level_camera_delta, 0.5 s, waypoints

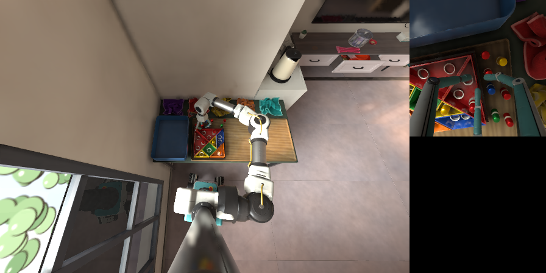R -20 1028 485, 0 100 -2, 66 1 75, 34, tips 0 -24 199, 20 12 199, -20 11 199. Base. Camera 1830, 0 93 36, 100 0 0

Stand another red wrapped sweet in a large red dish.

R499514531501513500501t500500500i500500500m501500500 B500500500
